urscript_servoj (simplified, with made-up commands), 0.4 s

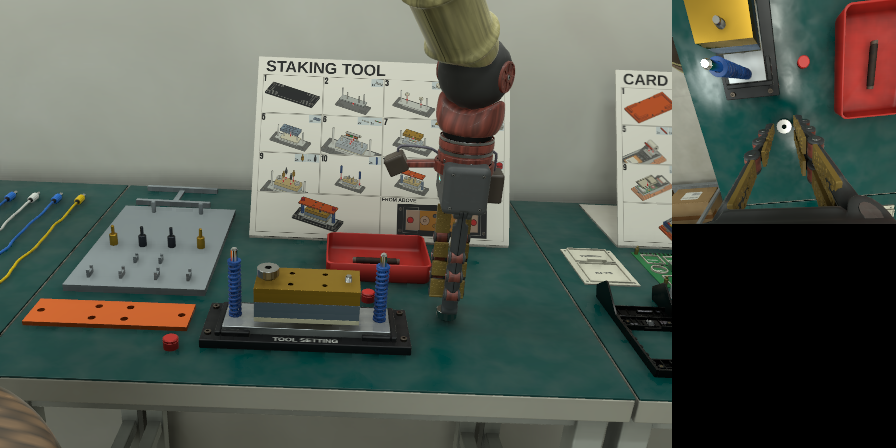R joints 26 43 28 64 0 44 54, 667 -306 842, 0 0 -100, 99 17 0, 31. Torso joints 258. Camera -103 -321 1246, 90 20 -39, 23 -97 4
servoj([0.4500, 0.7500, 0.4898, 1.1153, 0.0038, 0.7766, 0.9490])
rq_move(194)
set_torso([0.258])

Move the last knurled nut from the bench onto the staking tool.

servoj([0.4503, 0.7680, 0.4968, 1.1083, 0.0038, 0.7557, 0.9486])
